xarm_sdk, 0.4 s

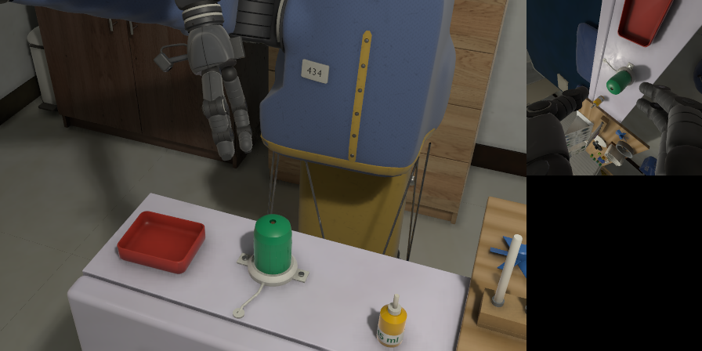R 645 -41 1117, 41 38 -83, -83 -21 -51, 84, tips 0 -55 177, 15 51 178, -15 51 178. Camera 1391 299 1671, -75 -29 -60, -36 93 0
arm.set_servo_cartesian([644.6, -41.1, 1116.8, -148.6, 13.2, -67.7])
arm.set_gripper_position(468)
arm.move_thumb(0.0, -55.0, 176.7)
arm.move_index(15.2, 51.4, 178.0)
arm.move_middle(-15.2, 51.4, 178.0)

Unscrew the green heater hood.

arm.set_servo_cartesian([659.2, -18.7, 1118.7, -168.8, 19.7, -112.8])
arm.set_gripper_position(430)
arm.move_thumb(0.0, -52.5, 176.8)
arm.move_index(15.2, 51.7, 178.0)
arm.move_middle(-15.2, 51.8, 178.0)
